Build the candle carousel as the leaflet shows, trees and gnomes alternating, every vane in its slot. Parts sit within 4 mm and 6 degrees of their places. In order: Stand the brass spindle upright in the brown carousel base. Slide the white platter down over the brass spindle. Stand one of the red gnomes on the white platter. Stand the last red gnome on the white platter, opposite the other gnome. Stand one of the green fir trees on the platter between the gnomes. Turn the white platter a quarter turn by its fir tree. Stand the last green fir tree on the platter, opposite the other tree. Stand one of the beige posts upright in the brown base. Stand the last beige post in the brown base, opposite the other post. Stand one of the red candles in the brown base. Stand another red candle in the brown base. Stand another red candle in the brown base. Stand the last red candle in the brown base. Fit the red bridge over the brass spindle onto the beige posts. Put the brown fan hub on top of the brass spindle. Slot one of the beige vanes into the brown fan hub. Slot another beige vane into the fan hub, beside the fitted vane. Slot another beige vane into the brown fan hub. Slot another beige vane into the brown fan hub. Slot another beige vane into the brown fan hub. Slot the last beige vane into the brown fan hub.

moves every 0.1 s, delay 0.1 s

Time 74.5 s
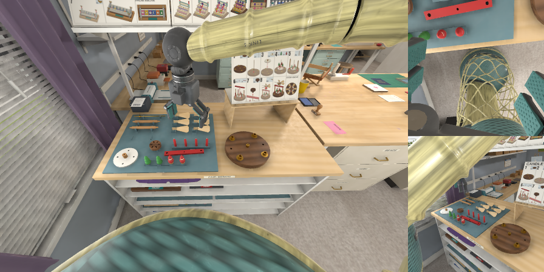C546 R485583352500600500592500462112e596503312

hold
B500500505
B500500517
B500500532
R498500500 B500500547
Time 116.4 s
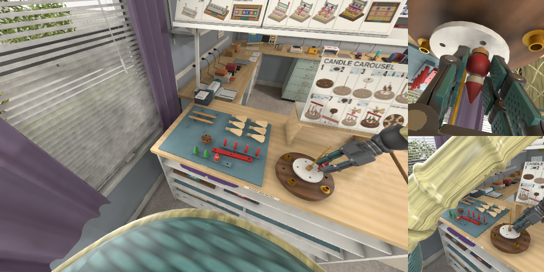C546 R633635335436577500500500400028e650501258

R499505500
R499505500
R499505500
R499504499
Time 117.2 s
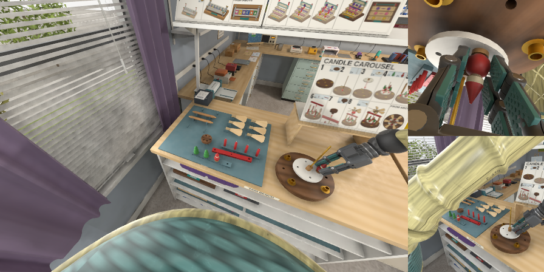C546 R633639335436577500500500400028e650503260

hold
R500500500500500500516
hold
hold
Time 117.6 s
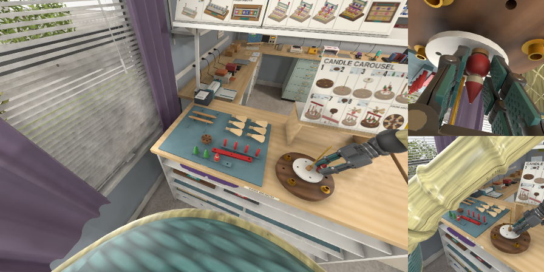C546 R633639335436577500500500400034e651503260

R499499500
R503493500
R510484500
R515475501
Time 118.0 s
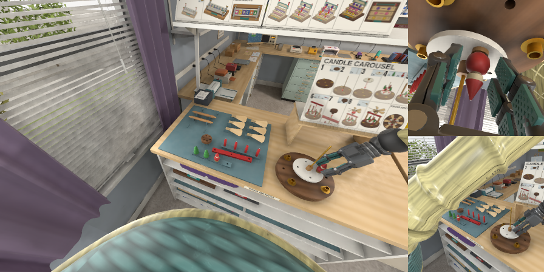C546 R634637335436577500500500400044e650503259

R516469502
R514463505500498500500
R508456510500494500500
R503451515500491500500
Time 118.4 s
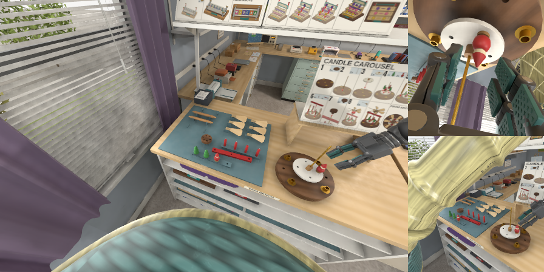C546 R641623337436577499502501400044e648497255

R500451516500490500500
R496455515499490500500e487488505
R491459515499490500500
R486466514500491500500
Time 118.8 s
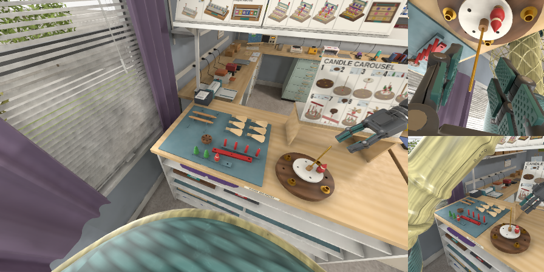C546 R640602343437577490516500401044e642490256

R480472514500492501500
R474480512500492501500
R469488512500492500500
R464495511500492500511
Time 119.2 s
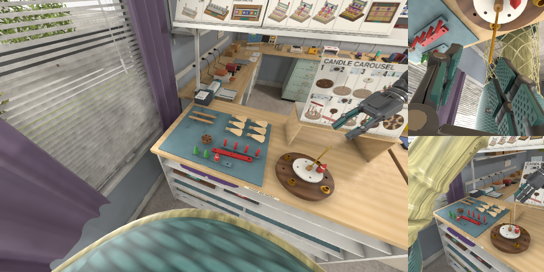C546 R631592349439577482528501404044e636486260

R459502509500491500500
R455509507500490500500
R452514507500490500500e487501520
R450518506500489501500e486503522
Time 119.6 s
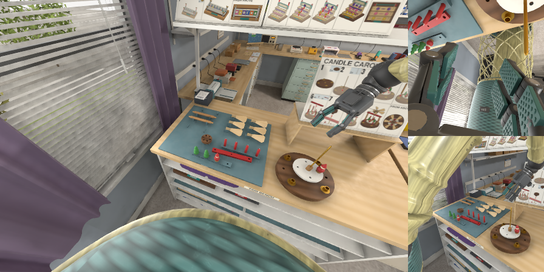C546 R613594352442577474542500409055e628484267

R451520505500489501500e484504525
R451520505500489500500e482504526
R451519506501489500500
R450520505501489500500
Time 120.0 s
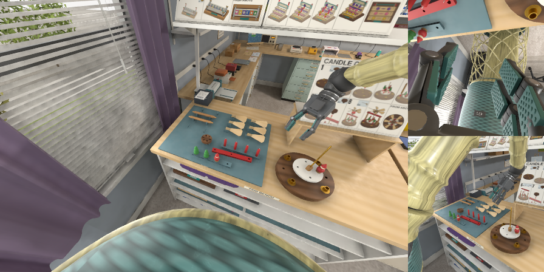C546 R592602355447577464557500418055e621485278

R451520505500489500500
R450521505500489500500
R451521505500489500500
R450520505500489500500
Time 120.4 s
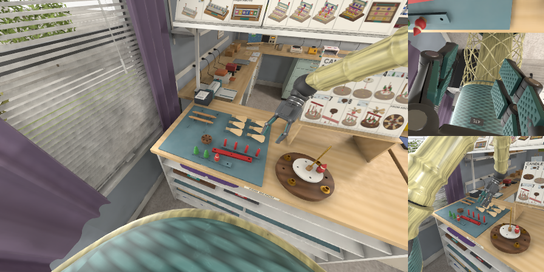C546 R570611357455577456570500429055e611488291

R451520505501489501500
R451520506501489501500
R451521506500489500500e472516528
R451521506500489500500e470517527
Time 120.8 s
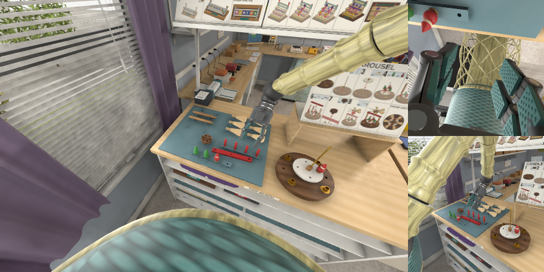C546 R549620360463577448581500442055e598493304

R451521506500489500500
R454520507501490500500
R457519507501491501500
R465516506500493501500
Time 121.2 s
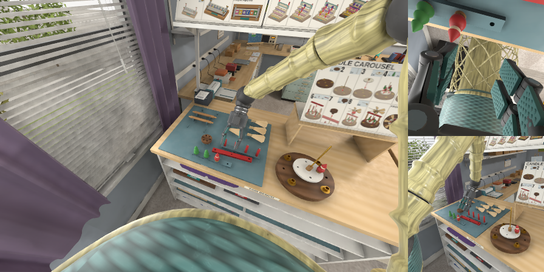C546 R528629363472577443590500456055e583501316

R475512505
R485508503501499500500
R494503501
hold
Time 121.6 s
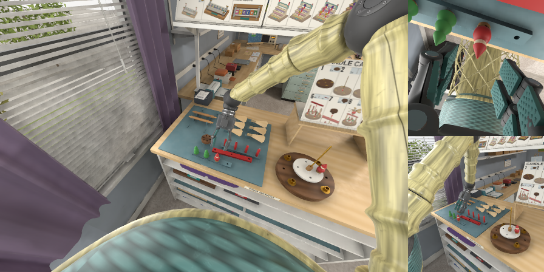C546 R519634365475577442592501461055e574506322

hold
hold
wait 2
R501500499
hold
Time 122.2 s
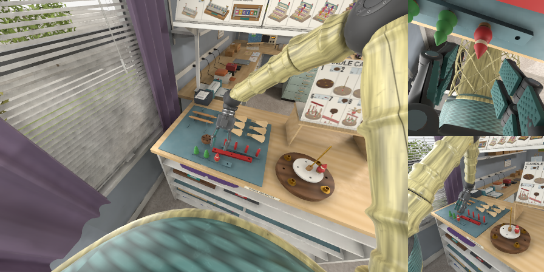C546 R519634365474577442592501461055e574506322

hold
hold
R498510496500500500489
R497521492
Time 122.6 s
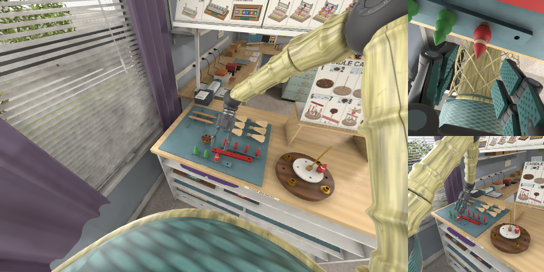C546 R519634365474577442592501461055e574506321

R496526491
R496526492
R497523493
R499518495
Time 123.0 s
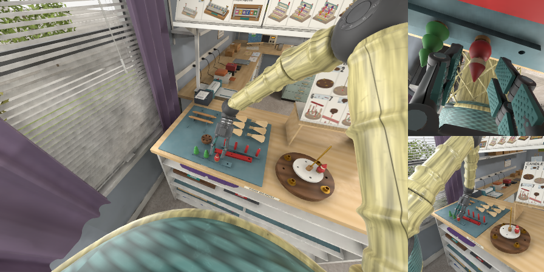C546 R517645361474577442592501461044e573511325

R499512497e502508504
R500507499
R500503500
hold
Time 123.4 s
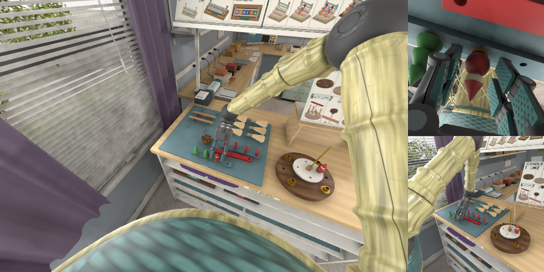C546 R517650360474577442592501461044e573515327

R499500500500500500471
R500500500
hold
hold
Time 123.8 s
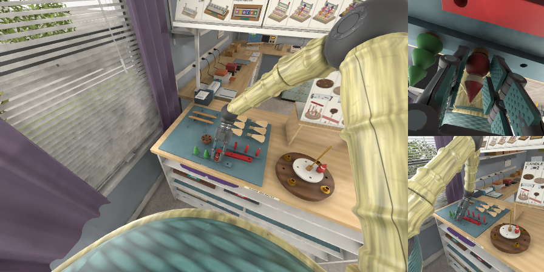C546 R517650360474577442592501461028e573515327

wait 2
R501490499
R505481498
R518478496500496499500
R530481494500491500500
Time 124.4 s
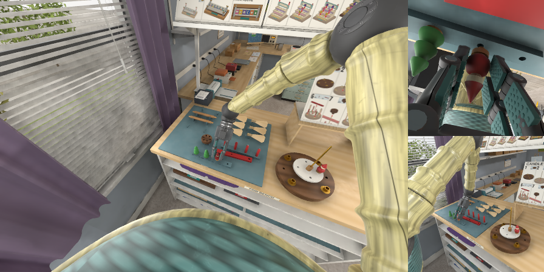C546 R518648359474577442592501461028e574512325

R540485493500487500500
R545487491499483500500
R546488490499481500500e513491491
R546489491500481499500e513490490
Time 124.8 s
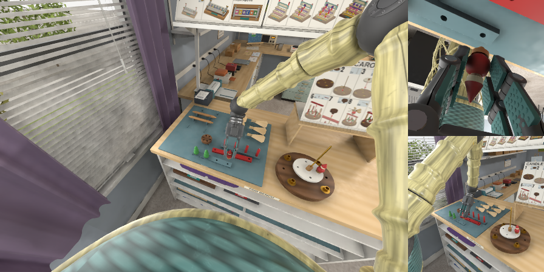C546 R534640356485578439597501478028e579506320

R548491491500481499500
R548491490499480499500
R548491491500481499500
R547492491500481499500
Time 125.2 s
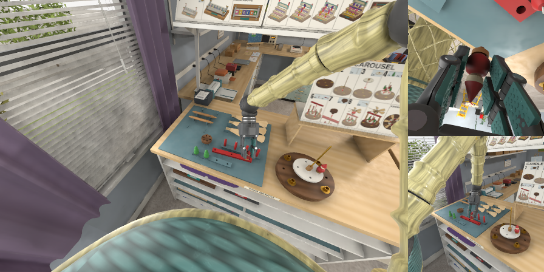C546 R555635352503578437600501506028e585501315

R548493491500480499500e513490488
R547493491500481500500
R547494491500481500500
R548495491500481499500
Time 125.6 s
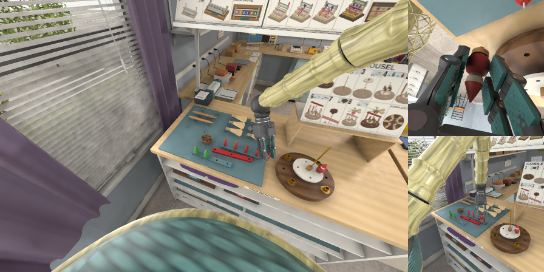C546 R575632348520578441594501533028e592496309

R547497492500481499500e513491486
R547499491500481499500e515492486
R546503492500481499500e513494487
R542506492500483499500e512496490
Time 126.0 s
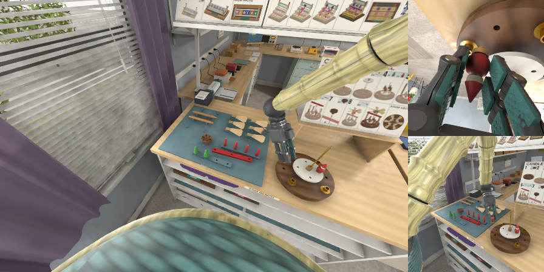C546 R596631344536578448582501557028e598492303

R531508494500489499500
R521507497500495500500
R511506498
hold
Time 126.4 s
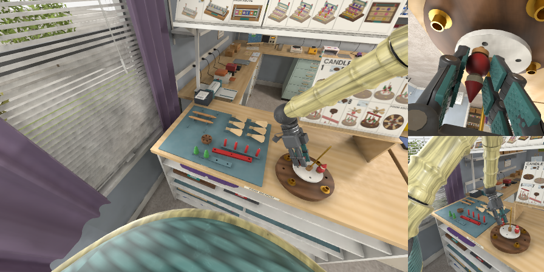C546 R610634342544578455571500570028e603492300

hold
R499499500
hold
R500502500
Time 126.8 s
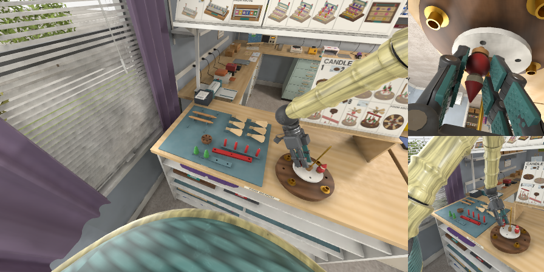C546 R611635341544578455571500571028e603492300

R499504500
R499505500
R500505500
R500505500
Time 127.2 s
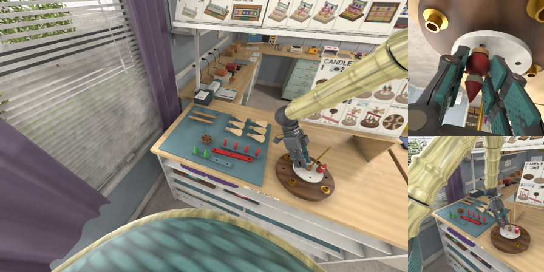C546 R610636341544578455571500571028e603493301

R500505500
R500504500
R500504500
hold
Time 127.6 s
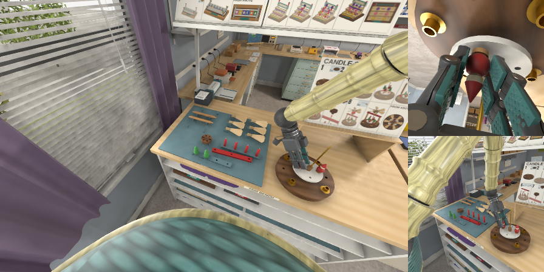C546 R611638341544578455571500571028e603494302

hold
hold
R499500500
R499500500500500500516
hold
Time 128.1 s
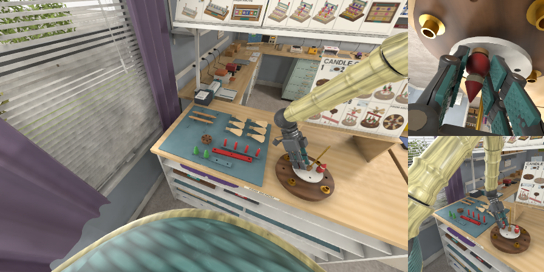C546 R611639341544578455571500571028e603495302

hold
hold
R497494503
R493484508e497494496
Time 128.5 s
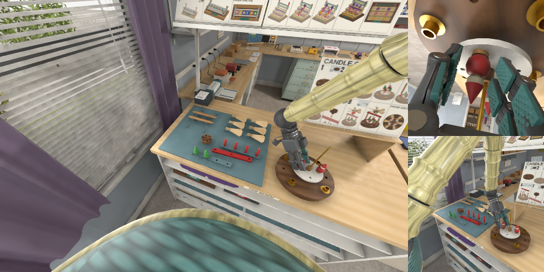C546 R611639341544578455571500571044e603495302

R489475511e495490493
R488472511e493488492
R490476509e493490494
R495486505e496494496
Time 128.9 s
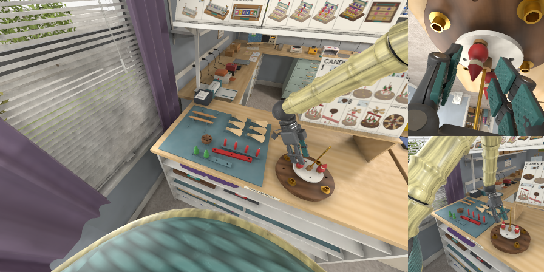C546 R607630346544578455571500571044e601490300

R492493503500503500500e496498500
R482494504500507500500e493501504
R468494507500511499500e488503510
R456496510500515500500
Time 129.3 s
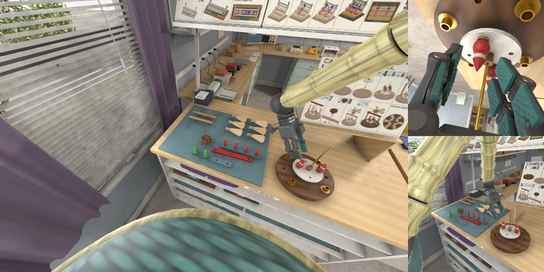C546 R602625348542578453574500567044e598489299

R449499512499518500511
R447501513499519500500
R446502512500519500500e482512517
R446502512500519500500e485512515
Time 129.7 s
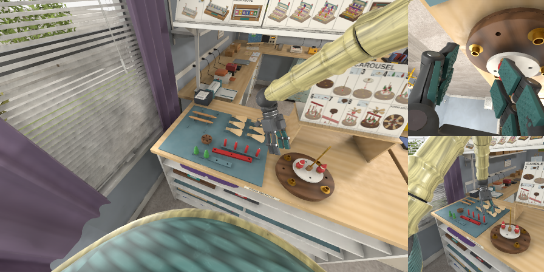C546 R581624352530577444588500547055e589492307

R447503512500519501500
R446504512500519501500
R446504512500519500500
R446503513500519500500e485511512
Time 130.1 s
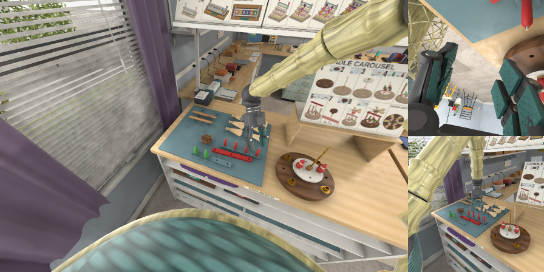C546 R558625358513577438598500521055e581497313

R446504512500519501500
R447505512501520501500
R447506513501520501500
R446508513500519501500
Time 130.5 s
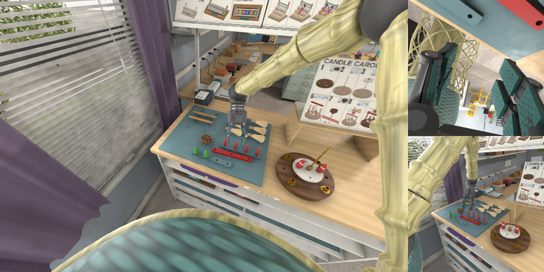C546 R535627363495577437600500493055e573501318

R449510512500518501500
R454511511501517500500
R463511509501513500500
R473510506500507501500e493512508
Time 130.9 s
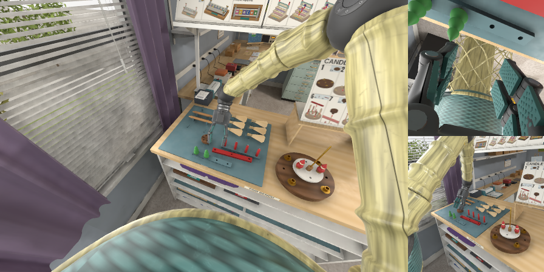C546 R513631368479577440594500467055e565506323

R484508505500503501500e498509506
R494504502
hold
hold
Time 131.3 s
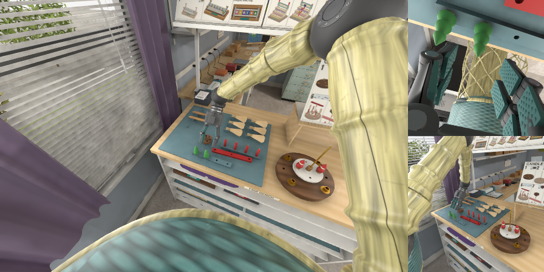C546 R505634371475577441592500461055e562510325

hold
R498510496500500500487
R497519492
R496523490
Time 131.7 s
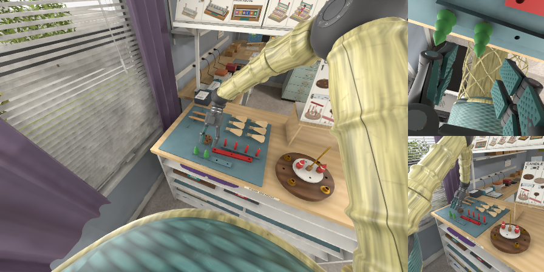C546 R505635370475577442592500461055e562510326

R496522492
R497521493
R499517495
R499512498e505508503
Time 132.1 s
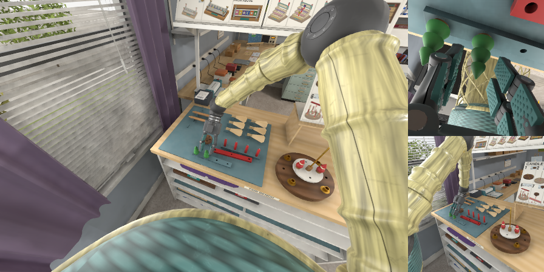C546 R503645366475577441592500461042e561515328

R499507499e509507502
R500503499e507504501
hold
hold
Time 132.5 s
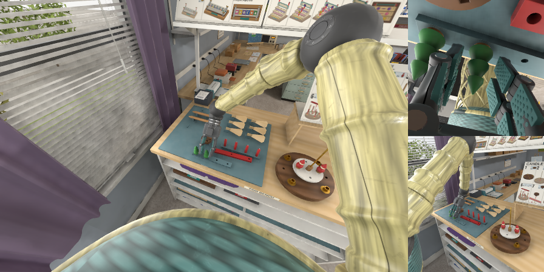C546 R503649366475577442592500461042e563518329

R499500500501500500468
R500500500
hold
hold
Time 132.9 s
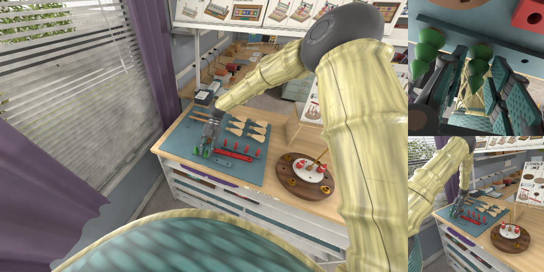C546 R503649365475578442592501461024e564518329

hold
hold
R500490500
R501479500
R506471499500499500500
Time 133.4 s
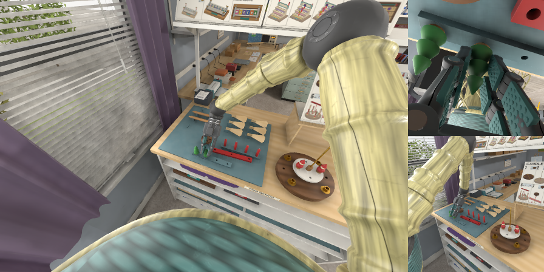C546 R503646365475578442592501461023e564517329

R512469497499497500500
R524471497499496500500
R535475496499494500500
R543479494500492500500
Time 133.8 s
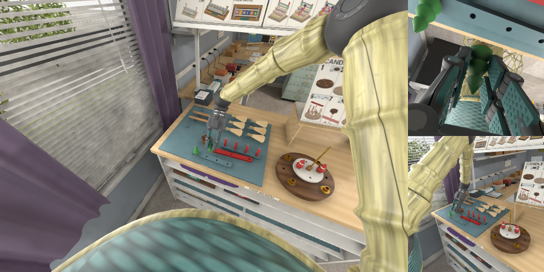C546 R511634364477578441594501465023e567508323

R549483493500492500500
R552487493499492500500e527490488
R553490494499492499500e526493489
R554493493499491499500
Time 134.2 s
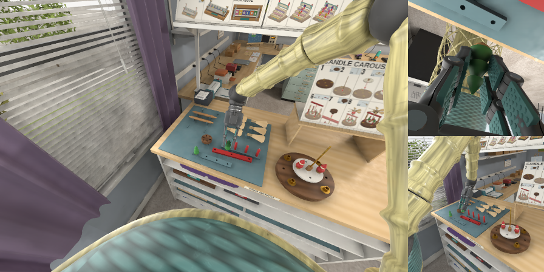C546 R532627362484578439597501476023e578501317

R553494492500491499500
R554494493500491499500
R554495493500491500500
R554496493499491500500e525497488
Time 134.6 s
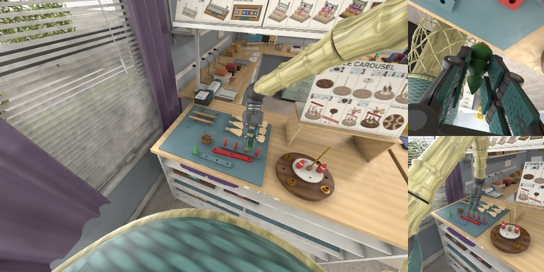C546 R555624358492578438599501488023e588498312

R554495493499492499500e524497487
R554495493500492499500e522497487
R553495493500491499500e521497486
R554495493500491499500
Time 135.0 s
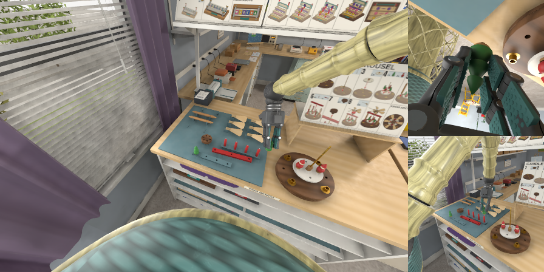C546 R578622355499578437600501500023e599496306

R554496493500491499500
R554499493500492499500
R554501493500492500500e522502489
R553506494500491500500e522506491
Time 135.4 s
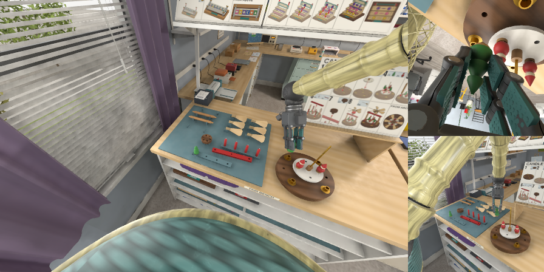C546 R602620352507578437599501512023e608495300

R551511494500491499500e519508494
R540517495500493499500e515511499
R528521496500494499500e510512503
R516523498500496499500e506513506
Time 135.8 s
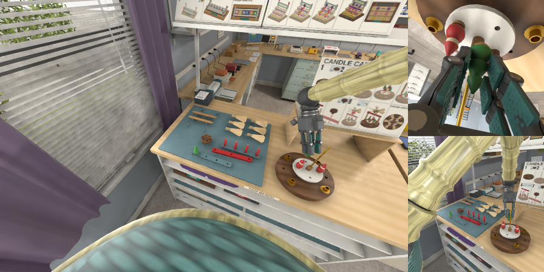C546 R621626349514578438597501523023e616499297

R508520499
R503511500
R501503500
hold
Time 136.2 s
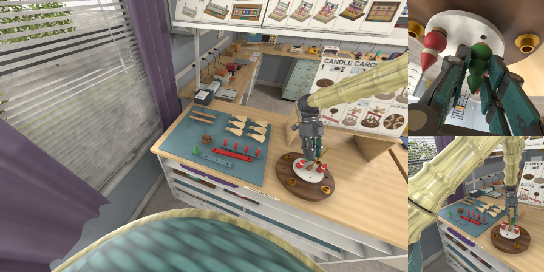C546 R625632349516577439597500525023e618503299

hold
R500501500
R500503500
R500504499
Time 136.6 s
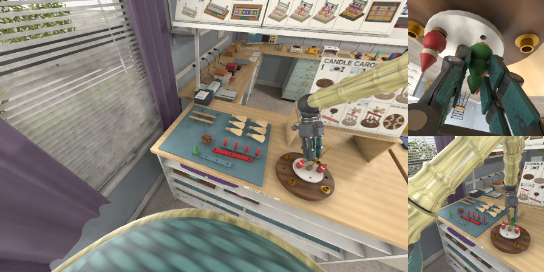C546 R625633349516578439597500525023e618503299

R500505499
R500505500
R500505500
R500505500501500501500
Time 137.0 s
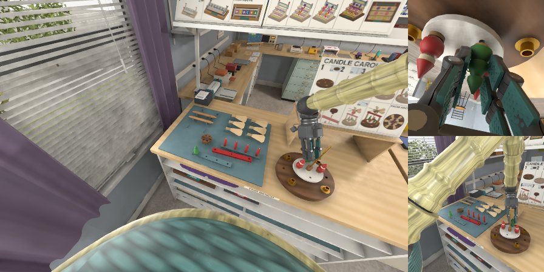C546 R625635349516577439597500525023e619504300

R499505500
R499504500
R499502500
hold
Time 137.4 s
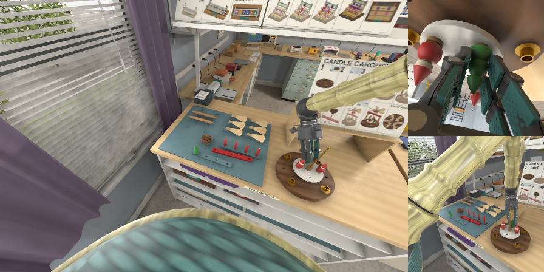C546 R625637349515578439597501525023e619505300

hold
hold
hold
hold
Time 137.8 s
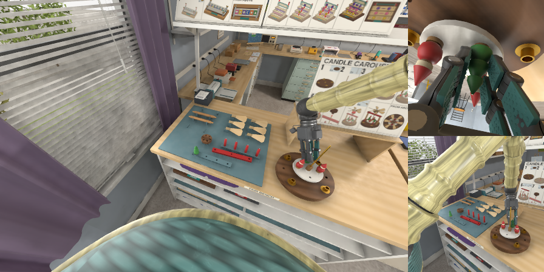C546 R625637349515578439597501525023e619505301

hold
R498500500500498500500
R496500501500496500500
R493500501500495500500
R491499500500494500500
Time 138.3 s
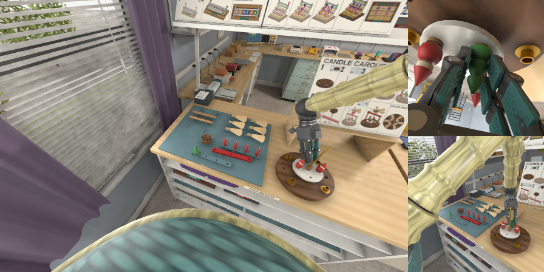C546 R624637349517578440596501528023e618505301

R490499499500491500500
R488500499500489500500
R485500497500487500500e490493502
R484500494500486500500e490491500
